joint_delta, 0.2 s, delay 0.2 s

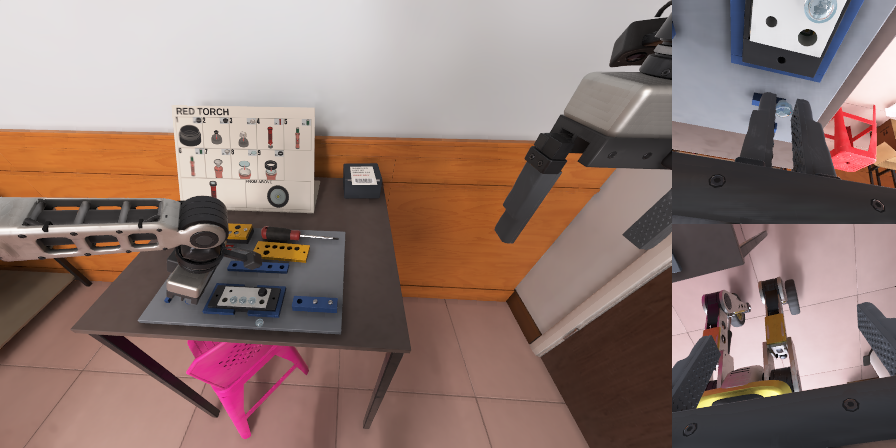R joints 129 57 -92 123 -55 103 -110, 301 -206 313, 0 0 -100, 0 -100 0, 110. L joints 86 55 -105 117 69 -98 -24, 374 299 47, -1 42 -91, -100 -1 0, 14. Torso joints 381. Base. Camera 124 5 462, 75 5 -66, 6 -100 0

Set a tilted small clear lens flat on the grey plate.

L485496494491486515504498 B500500500
